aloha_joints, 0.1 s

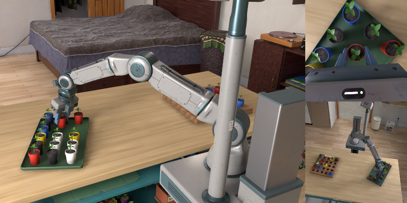R joints -39 58 -1 56 -6 47 21, 659 454 59, 31 13 -94, 37 -93 -1, 41. Torso joints 504. Base. Camera -780 771 779, 81 -44 -40, -46 -89 3
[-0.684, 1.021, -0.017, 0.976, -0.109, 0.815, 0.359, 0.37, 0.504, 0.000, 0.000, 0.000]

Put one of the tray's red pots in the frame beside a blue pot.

[-0.672, 0.960, -0.010, 0.948, -0.104, 0.905, 0.339, 0.28, 0.504, 0.000, 0.000, 0.000]
